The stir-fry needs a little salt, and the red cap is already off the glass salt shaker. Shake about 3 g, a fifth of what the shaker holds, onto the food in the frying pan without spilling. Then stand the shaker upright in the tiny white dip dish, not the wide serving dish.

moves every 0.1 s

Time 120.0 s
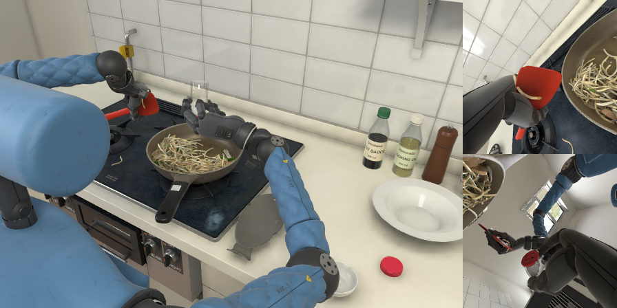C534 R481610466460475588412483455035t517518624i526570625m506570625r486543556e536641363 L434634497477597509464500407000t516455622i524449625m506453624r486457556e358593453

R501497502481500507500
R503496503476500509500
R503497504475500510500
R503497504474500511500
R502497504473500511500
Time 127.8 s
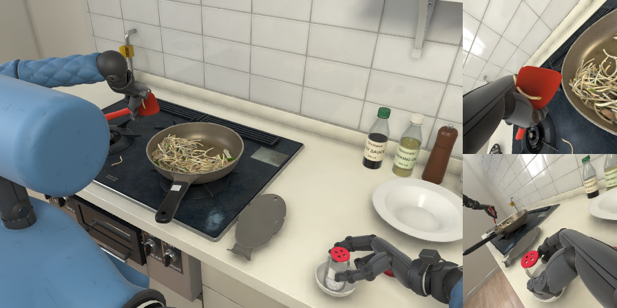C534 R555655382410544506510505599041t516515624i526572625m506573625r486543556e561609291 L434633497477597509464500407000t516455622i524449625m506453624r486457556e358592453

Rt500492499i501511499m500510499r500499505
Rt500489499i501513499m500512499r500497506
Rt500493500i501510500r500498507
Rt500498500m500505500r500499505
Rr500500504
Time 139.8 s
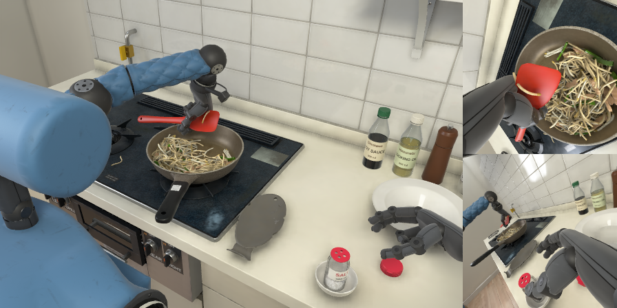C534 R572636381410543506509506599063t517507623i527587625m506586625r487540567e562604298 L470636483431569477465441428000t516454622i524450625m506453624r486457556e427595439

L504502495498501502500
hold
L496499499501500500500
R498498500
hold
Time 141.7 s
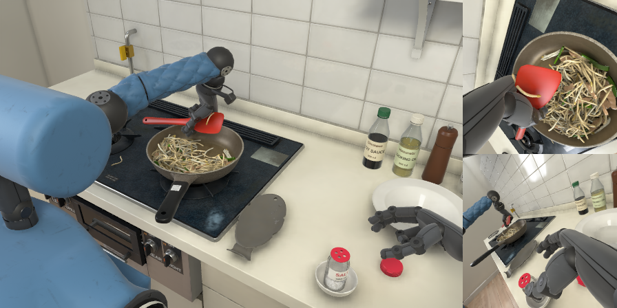C534 R572636381410543506509505599063t517507623i527587625m506586625r487540567e562604298 L472636482430567477465439429000t516454622i524449625m506453624r486457556e434597433

hold
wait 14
L496505497
L497511497
L497514498
L499515498
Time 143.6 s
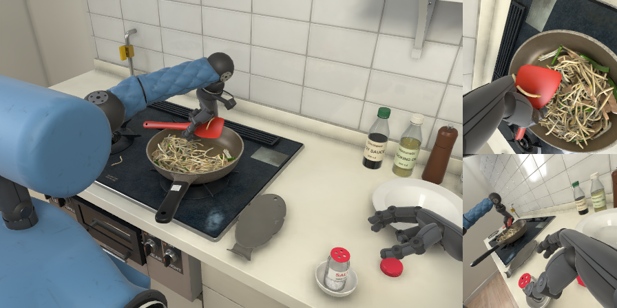C534 R572636381410543506509505599063t517507623i527587625m506586625r487540567e562604298 L472640482430567477465439429000t516454622i524449625m506453624r486457556e431598435

L499516498
L499516498
L498514498
L498513498m500517489
L497510498
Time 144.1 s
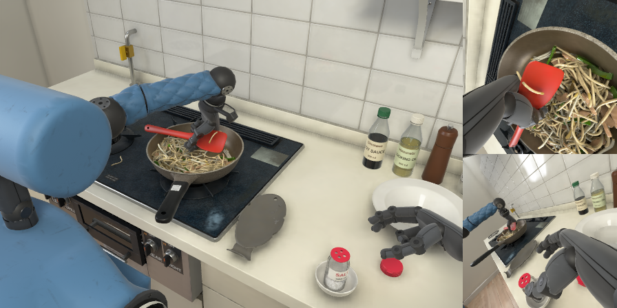C534 R572636381410543506509505599063t517507623i527587625m506586625r487540567e562604298 L473649482430567477465439429000t516454622i524449625m506453623r486457556e431603437

L498507498
L498503498499500499500
hold
L497499498500500500500
hold
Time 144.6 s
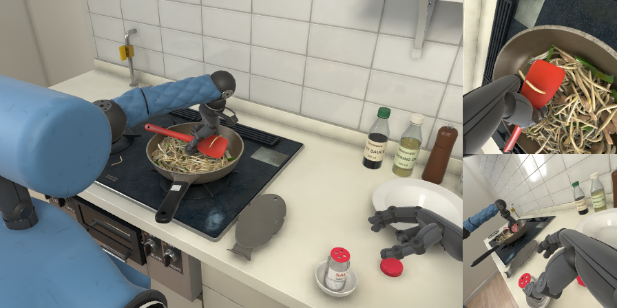C534 R572636381410543506509505599063t517507623i527587625m506586625r487540567e562604298 L473651482430567476466439429000t516454622i524449625m506454624r486457556e432604436

hold
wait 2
Lt506472485i498520491m500513491
Lt502489496i499508497m500505497
Lt500501500i500499500m500499500
hold
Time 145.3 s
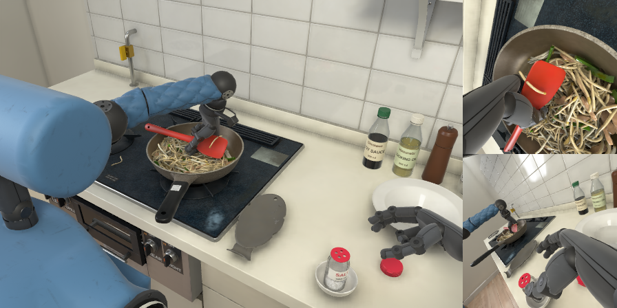C534 R572636381410543506509505599063t517507623i527587625m506586625r487540567e562604298 L473651482429567476466439429000t516456622i524448625m506453624r486457556e432604436

Lt499501500i500496501m500499500
Lt499501499i500497500m500498499
Lt500505500i501492501m500494500r500500501
Lt500515500i501487498m500485501r500501505
Lt500519501i502479496m500482501r500503506
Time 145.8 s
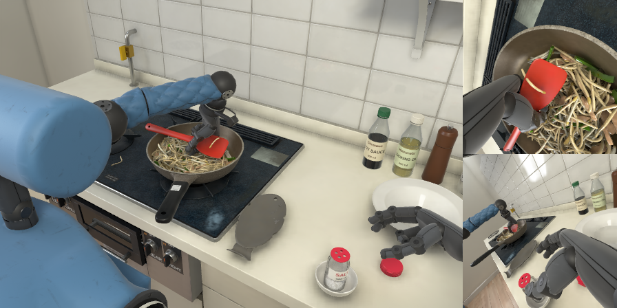C534 R572636381410543506509505599063t517507623i527587625m506586625r487540567e562604298 L473651482430567476466439429001t516462622i524443627m506446624r486457558e432604436

Lt500520501i503475495m500480500r500502507
Lt500518501i502477498m500481500r500501505
Lt500511500i501490501m500487500r500500504
Lt500505500i500500502m500494500
hold
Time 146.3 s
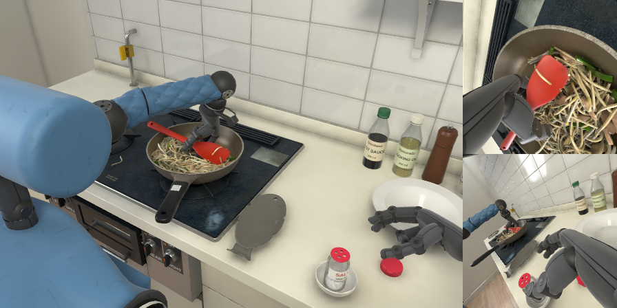C534 R572636381410543506509505599063t517507623i527587625m506586625r487540567e562604298 L473651482430567476466439429049t516485623i527418624m506421624r487460566e432604436

Li500503501r500500501
hold
hold
hold
hold
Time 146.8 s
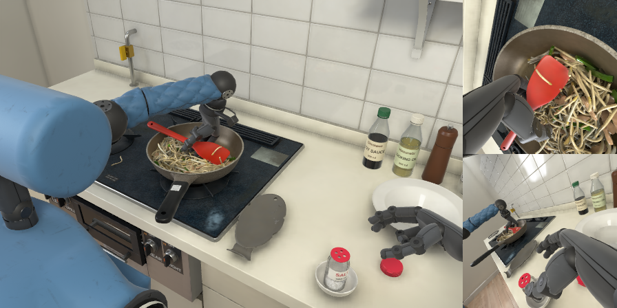C534 R572636381410543506509505599063t517507623i527587625m506586625r487540567e562604298 L473651482430567476466439429048t516485623i527421624m506421624r487460567e432604436

hold
hold
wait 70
L497499499503500497500
L497500499506500494500e477491519
L495500499507499493500
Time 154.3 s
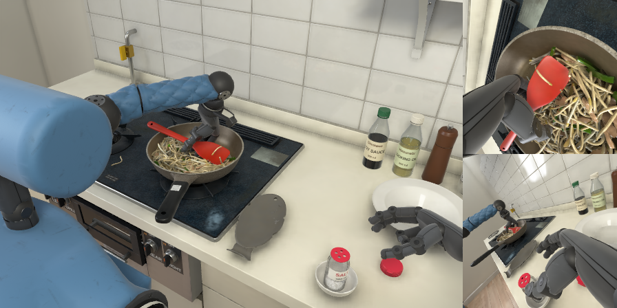C534 R572636381410543506509506599063t517507623i527587625m506586625r487540567e562604298 L473652482432571479463443426048t516485623i527421624m506421624r487460567e426602441

L496500498508498492500
L498500498510499490500
L499500499511499489500
L498500500511498489500
L498500500511498489500e479495508
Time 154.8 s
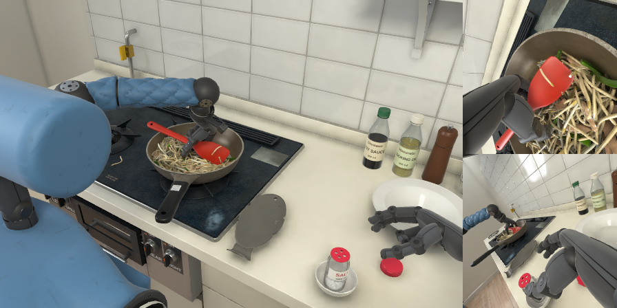C534 R572636381410543506509505599063t517507623i527587625m506586625r487540567e562604298 L473653482447584493457466417048t516485623i526421624m506421624r487460567e411598449

L499500499510499489500
L499500499509499491500
L499500500507499493500
L499500501505500495500t501500500
hold
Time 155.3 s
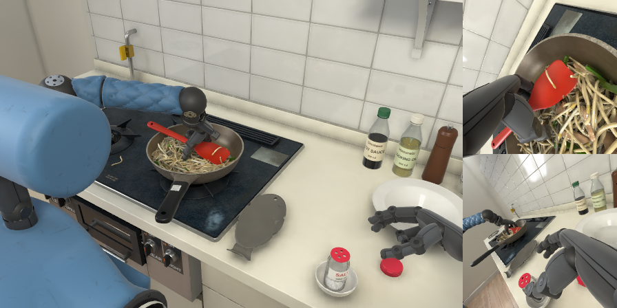C534 R572636381410543506509505599063t517507623i527587625m506586625r487540567e562604298 L474654483461592506454486412048t516485623i527421624m506421624r487460567e403596452

hold
hold
hold
hold
L498499500
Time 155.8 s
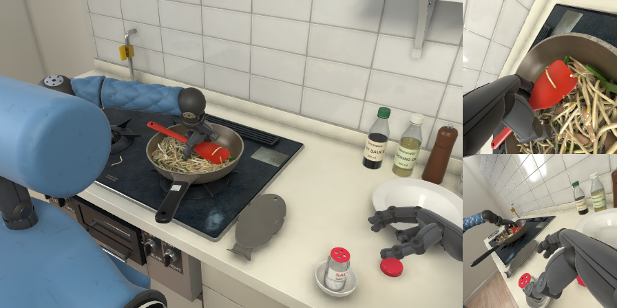C534 R572636381410543506509506599063t517507623i527587625m506586625r487540567e562604298 L474654483461592506454486412048t517485623i526421624m506421624r487460567e402596452

hold
hold
hold
hold
hold
hold
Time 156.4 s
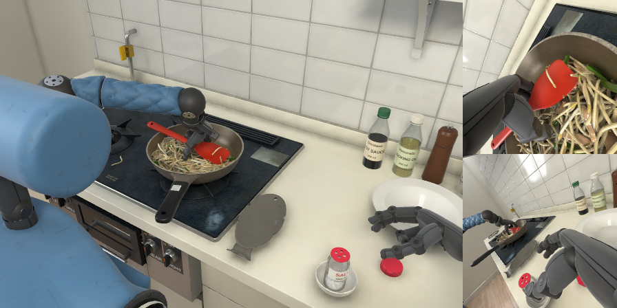C534 R572636381410543506509505599063t517507623i527587625m506586625r487540567e562604298 L474654483461592506454486412048t517485623i526421624m506421624r487460567e402596452

hold
hold
hold
hold
hold
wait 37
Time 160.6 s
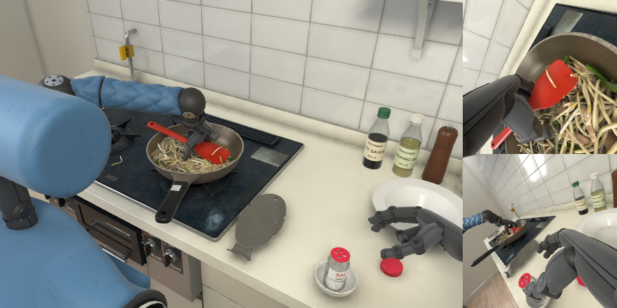C534 R572636381410543506509505599063t517507623i527587625m506586625r487540567e562604298 L474654483461592506454486412048t517485623i526421624m506421624r487460567e402596452

hold
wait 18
Lt500506500i500495500m500494500
Lt500508500i501493500m500493500
hold
Lm500497500
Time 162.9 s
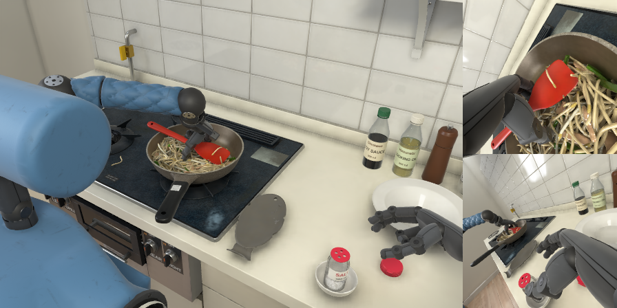C534 R572636381410543506509505599063t517507623i527587625m506586625r487540567e562604298 L474654483461592506454486412059t517491623i527416625m506416624r487460567e402596452

hold
hold
L498498501
L498497504
L498493507
L498490506
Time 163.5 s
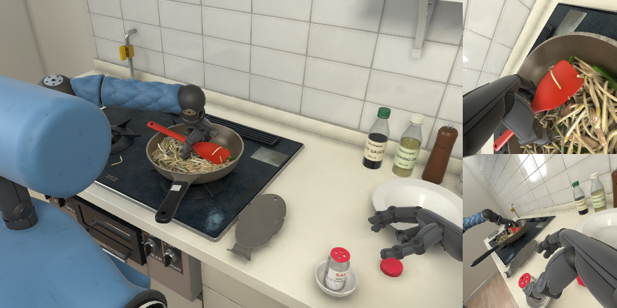C534 R572636381410543506509506599063t517507623i527587625m506586625r487540567e562604298 L473652486461592506454486412063t517493623i527414624m506414624r487460567e402596452

L498487504
L498485502e502492497
L498485501
L498485500
L498485500
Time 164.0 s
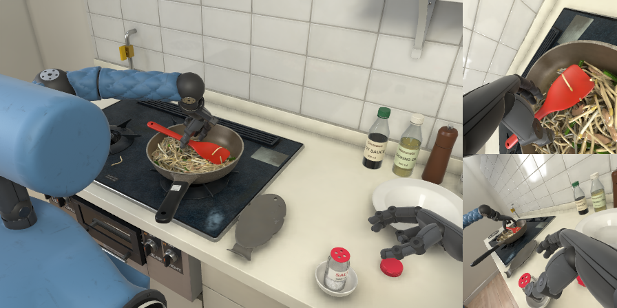C534 R572636381410543506509505599063t517507623i527587625m506586625r487540567e562604298 L473645487461592506454486412063t517493623i527414624m506414624r487460567e402592451

L498485500
L496484499500501498500
L493481499500504496500
L489477499499509493500
L484474499498512491500
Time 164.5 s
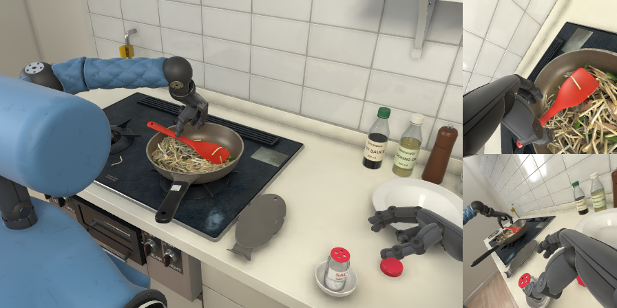C534 R572636381410543506509505599063t517507623i527587625m506586625r487540567e562604298 L470635487469595508445489417063t517493623i527414624m506414624r487460567e395589452

L479476499498514491500
L476483500497515492500
Re501500505 L472491501496516494500e458505503
L469497502496517496500
L468499502496518497500
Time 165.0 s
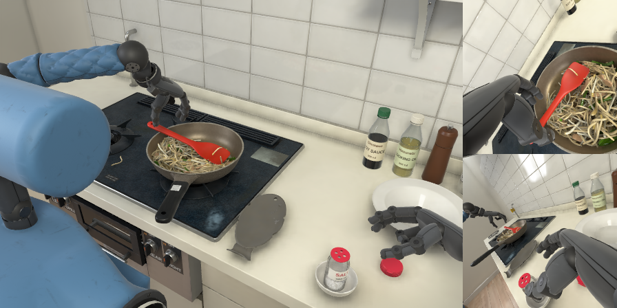C534 R572636381410543506509505599063t517507623i527587625m506586625r487540567e562604299 L458630487482598510424493435063t517493623i527414624m506414624r487460567e371590455

L468500502496518497500
L468500503496517497500
L468501503496517497500
L469501502496518497500
L469501502496518497500
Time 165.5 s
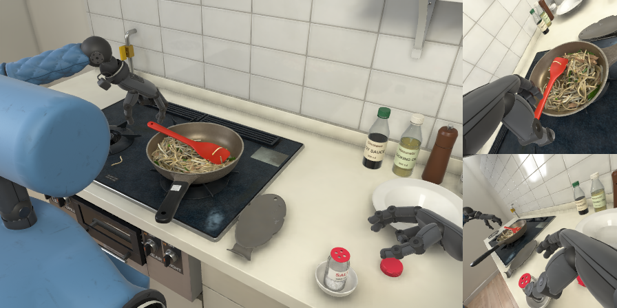C534 R572635381410543506509505599063t517507623i527587625m506586625r487540567e562604299 L440630489492599507405494469063t517493623i527414624m506414624r487460567e352598453

L468500503496517497500
L468500503496517497500
L469502502496518497500
L469505503497518498500e488506495
L471514503497518498500
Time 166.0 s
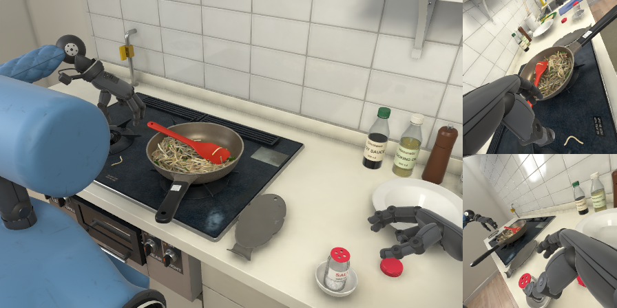C534 R572636381410543506509506599063t517507623i527587625m506586625r487540567e562604299 L424633491499600502400499502063t517493623i527414624m506414624r487460567e342603449

L475526502497518499500
L480536502498516499500
L484540502500514500500
L488537501500511500500
L492530500500508500500
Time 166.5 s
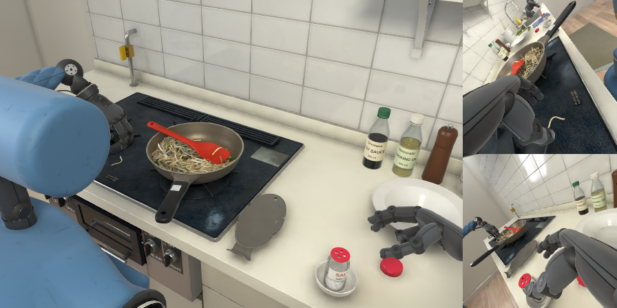C534 R572635381410543506509506599063t517507623i527587625m506586625r487540567e562604299 L415652492500600499404501528063t517493623i527414624m506414624r487460567e339611449

L495519499500506500500
hold
hold
hold
L500499500
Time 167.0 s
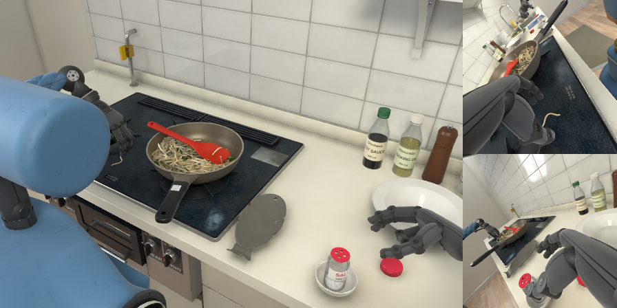C534 R572635381410543506509505599063t517507623i527587625m506586625r487540567e562604298 L414656492500600499405501532063t517493623i527414624m506414624r487460567e339613449

hold
L499499499
hold
Lt500503501i500496501m500508498
Lt500510501i501489501m500522488
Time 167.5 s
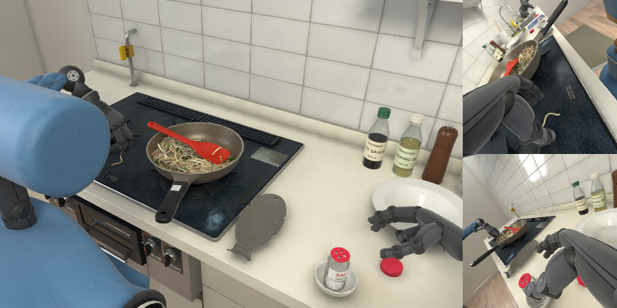C534 R572635381410543506509506599063t517507623i527587625m506586625r487540567e562604298 L414656492500600500405500532063t517494624i527413625m506415624r487460567e339613449

Lt500516499i501486500m500539467
Lt500516498i501486499m500531460
Li501491498m500518465
hold
Lm500502492
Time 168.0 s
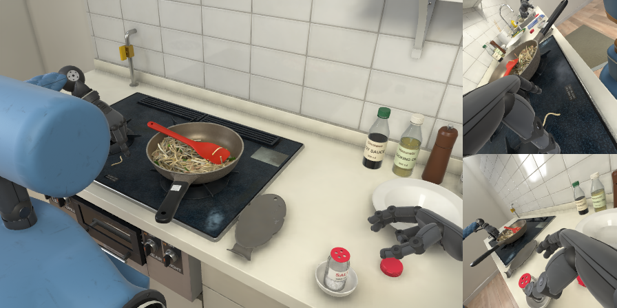C534 R572635381410543506509506599063t517507623i527587625m506586625r487540567e562604298 L414656492500600499405500532069t517512622i529397625m506456577r487460567e339613449

hold
hold
hold
hold
hold
hold
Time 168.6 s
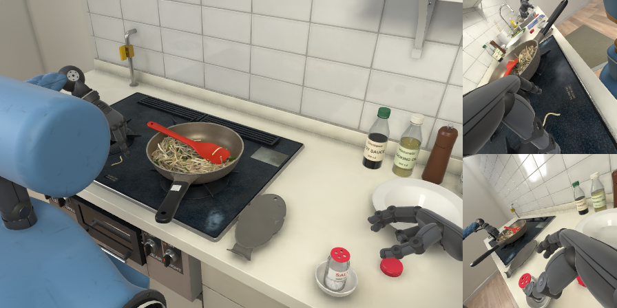C534 R572635381410543506509506599063t517507623i527587625m506586625r487540567e562604298 L414656492500600499405500532069t517512622i529397625m506456575r487460567e339613449

hold
hold
hold
hold
hold
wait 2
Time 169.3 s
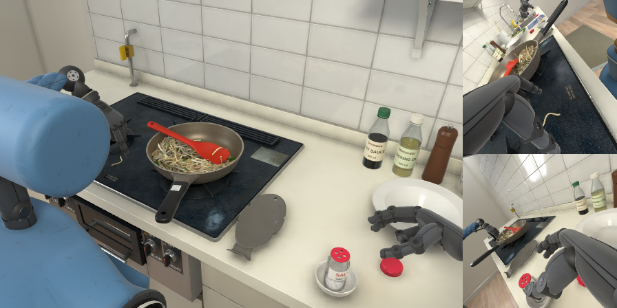C534 R572635381410543506509506599063t517507623i527587625m506586625r487540567e562604298 L414656492500600499405500532069t517512622i529397625m506456575r487460567e339613449

hold
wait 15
Li500499500
Lt500494502i499505501
Lt500489501i499511500
Lt500490501i499512499
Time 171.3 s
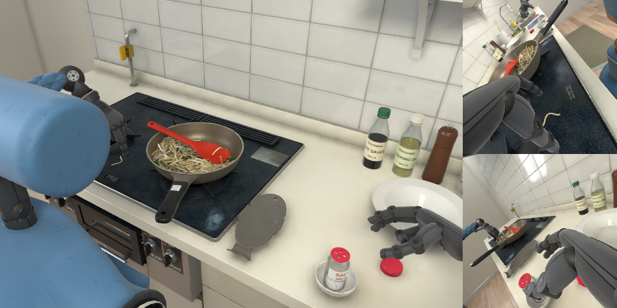C534 R572635381410543506509506599063t517507623i527587625m506586625r487540567e562604298 L414656492500600499405500532057t517505624i528406626m506456575r487460567e339613449

Lt500490500i499509496
Lt500490495i499510489
Lt500487488i499512485
Lt500488485i499511488
Lt500490488i499510494
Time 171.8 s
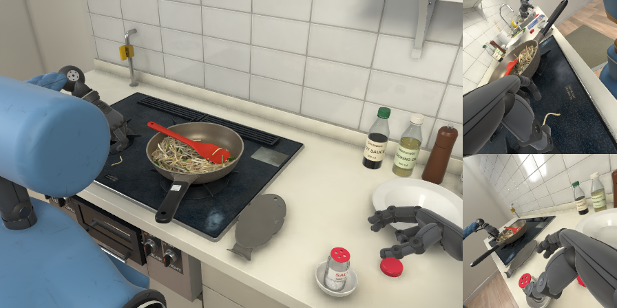C534 R572635381410543506509506599063t517507623i527587625m506586625r487540567e562604298 L414656492500600499405500532030t517487611i527424610m506456575r487460567e339613449

Lt500490494i499510498
Lt500490498i499512500
Lt500488500i499505500
Lt500491500i499505500
Li500503500
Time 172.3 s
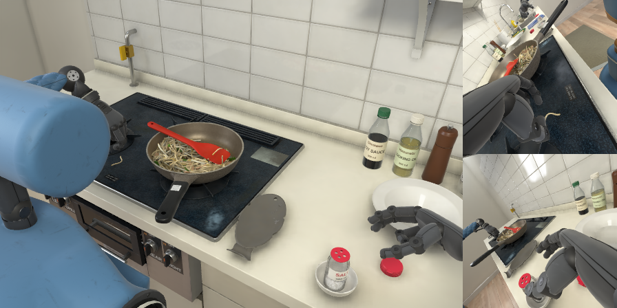C534 R572635381410543506509506599063t517507623i527587625m506586625r487540567e562604298 L414656492500600499405500532009t517472608i526436609m506456575r487460567e339613449

Lt501504499i500504498m500500499
Lt500506500i500501500
Lt500499500
Lt500497500i500500501
Lt500496500
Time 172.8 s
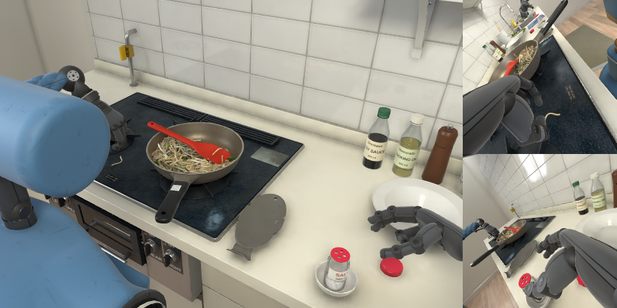C534 R572635381410543506509506599063t517507623i527587625m506586625r487540567e562604298 L414656492500600499405500532009t517472608i525438609m506456574r487460567e339613449

Lt501497498i500505498
Lt501489495i499511494m500500497r500500497
Lt500498500i500499500m500500501r500500501
Lm500500501r500500501
hold
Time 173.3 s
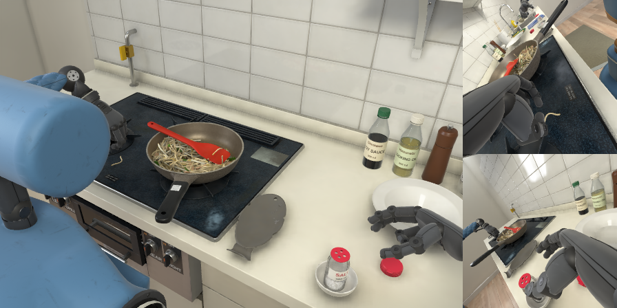C534 R572635381410543506509506599063t517507623i527587625m506586625r487540567e562604298 L414656492500600499405500532004t518468607i525439608m506456575r487460567e339613449

hold
hold
hold
L500499499
hold
hold
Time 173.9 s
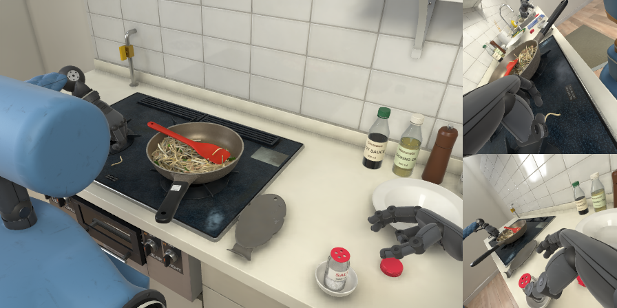C534 R572635381410543506509506599063t517507623i527587625m506586625r487540567e562604298 L414656492500600499405500532006t517469607i525438609m506456575r487460567e340613449

hold
hold
hold
hold
hold
hold
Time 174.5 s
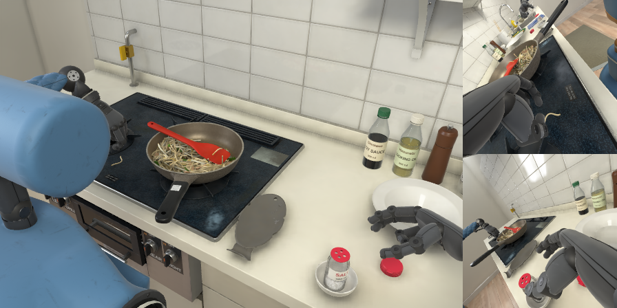C534 R572635381410543506509506599063t517507623i527587625m506586625r487540567e562604298 L414656492500600499405500532006t517469607i525438609m506456575r487460567e340613449

hold
hold
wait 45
L500505498500498500500
L500512496500496500500
L500516496500494500500
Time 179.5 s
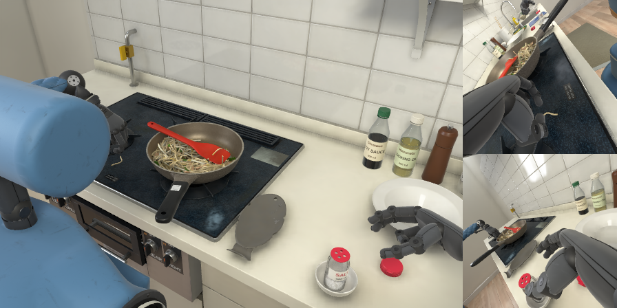C534 R572635381410543506509506599063t517507623i527587625m506586625r487540567e562604299 L415659491500600499404500529006t517469607i525438609m506456575r487460567e338614448

L500517496500494500500e496502498
L500518497500496500500
L500516498501498500500
L499512498
L499508498
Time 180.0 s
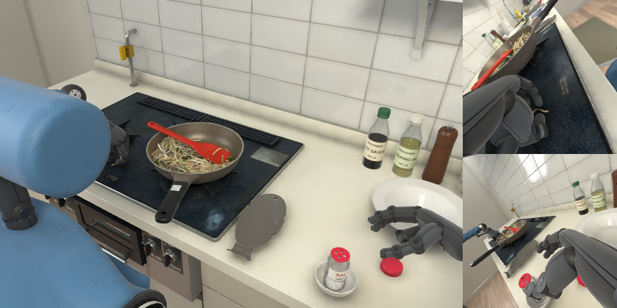C534 R572635381410543506509506599063t517507623i527587625m506586625r487540567e562604298 L415669490500600500403500522006t517469607i525438609m506456575r487460567e336616447

L499504499
hold
hold
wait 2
Lt500497500i500502500
Lt500494500i500505500
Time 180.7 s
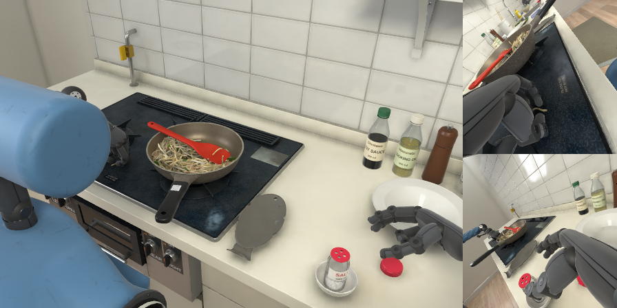C534 R572635381410543506509506599063t517507623i527587625m506586625r487540567e562604298 L415669490500600500403500522004t517468608i525439609m506456575r487460567e336616447

hold
Li500505500
Lt500498500i500505500
Lt500498500i500505500
Lt500497500i500505500
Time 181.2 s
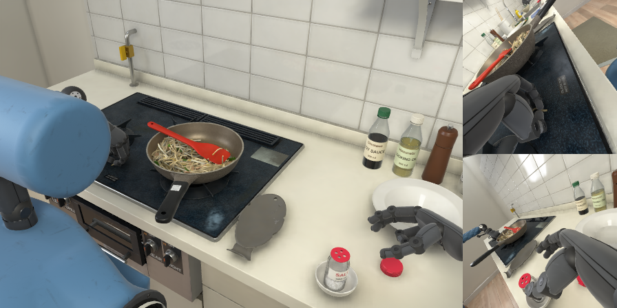C534 R572635381410543506509506599063t517507623i527587625m506586625r487540567e562604298 L415669490500600500403500522000t518462608i524447609m506456575r487460567e336616447

Lt500496500
Lt500496500
Lt500499499i500502499r500500499
Lt501498498i500503498m500500498r500500497
Lm500500497
Li500503499r500500497
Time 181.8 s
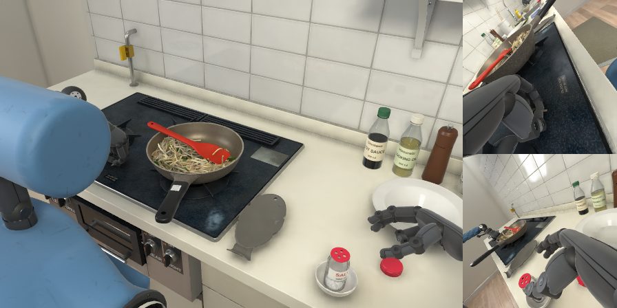C534 R572635381410543506509506599063t517507623i527587625m506586625r487540567e562604298 L415669490500600500403500522000t517460607i524449609m506456573r487460564e336616447

Lt500498499m500500497r500500497
L500496499m500500497
L500493499r500499498
L500490499
L499489499
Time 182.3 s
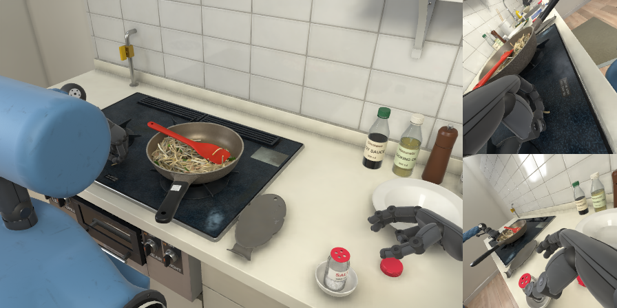C534 R572635381410543506509506599063t517507623i527587625m506586625r487540567e562604298 L415667490500600500403500523000t517460607i524450609m506456569r487459561e336616447

L499489499
L499490499
L499489499
L499487499
L500489500i500502499
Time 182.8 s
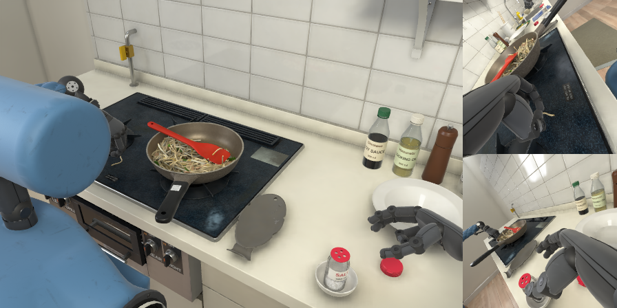C534 R572635381410543506509506599063t517507623i527587625m506586625r487540567e562604298 L415661490500600500403500522000t517460607i524450609m506456569r487459561e336614447

L500494500
L499498499t500499499
hold
hold
Li500501499
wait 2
